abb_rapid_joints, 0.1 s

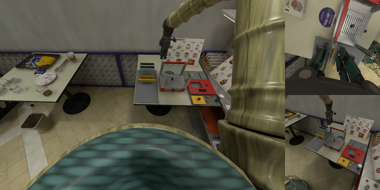R joints 128 7 16 77 -20 -54 -73, 900 -173 285, 1 0 -100, -100 2 -1, 34. Torso joints 679. Base. Camera 123 0 767, 58 1 -81, 1 -100 0
MoveAbsJ [127.8,7.2,15.6,76.6,-20.5,-54.2,-72.6], vmax, fine, tool0;
g_MoveTo 33.7;
Set_torso [678.9];
Set_base [0.0,0.0,0.0];

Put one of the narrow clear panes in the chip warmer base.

MoveAbsJ [126.9,3.5,17.0,75.7,-19.5,-53.4,-69.7], vmax, fine, tool0;
Set_base [0.1,0.0,0.0];
